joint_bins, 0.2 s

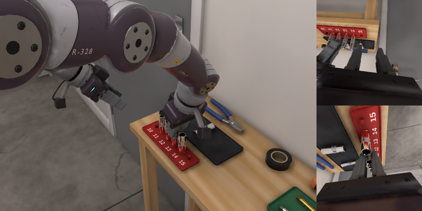R joints -24 75 23 37 32 43 -97, 527 112 65, -5 38 -93, -99 -13 0, 17. L joints 16 32 56 103 -15 -51 -5, 421 243 113, 64 -3 -77, 5 100 0, 36. Torso joints 891. Camera 232 -436 607, 33 73 -60, 90 -43 -3

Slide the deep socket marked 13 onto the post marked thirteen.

128 132 126 126 127 129 129 0 128 128 128 128 128 128 128 99 128
